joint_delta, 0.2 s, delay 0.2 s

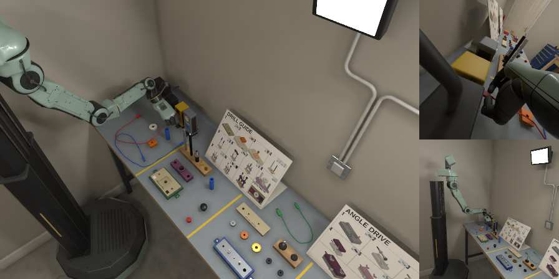R joints -40 23 63 -41 -90 113, 596 244 57, 20 4 -98, 37 -93 4, 2, tips 23 40 129, 25 67 131, 8 54 75, -14 52 67. Torso joints 825. Base. Camera 510 -985 1379, 15 62 -77, 97 -23 0

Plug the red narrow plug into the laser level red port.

R501509485500506502498t501509497i502491494m500500500r500500500
